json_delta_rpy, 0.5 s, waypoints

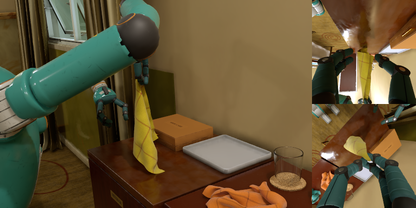R 481 -91 303, 18 26 -95, 61 73 32, 0, tips 0 0 144, 12 9 145, -12 2 147. L 470 114 128, 5 -75 -66, 100 0 7, 51, tips 0 34 146, 12 -33 147, -12 -33 147. Base. Camera -37 -1070 520, 48 84 -26, 85 -51 -7

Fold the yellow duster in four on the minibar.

{"right": {"position": {"x": 0.7, "y": -3.1, "z": 0.5}, "rotation": {"roll": 2.5, "pitch": 5.4, "yaw": -17.1}, "thumb": {"thumb_x": 0.0, "thumb_y": 11.9, "thumb_z": -6.3}, "index": {"index_x": 0.0, "index_y": -5.8, "index_z": -2.4}, "middle": {"middle_x": 0.0, "middle_y": -12.9, "middle_z": -6.1}}, "left": {"position": {"x": 3.3, "y": -12.4, "z": -1.7}, "rotation": {"roll": -3.3, "pitch": -0.1, "yaw": -0.3}, "thumb": {"thumb_x": 0.0, "thumb_y": 0.0, "thumb_z": 0.1}, "index": {"index_x": 0.0, "index_y": 0.3, "index_z": 0.0}, "middle": {"middle_x": 0.0, "middle_y": -0.4, "middle_z": 0.5}}, "base": {"forward": 0.8, "left": 0.4, "turn_left": 0.0}}
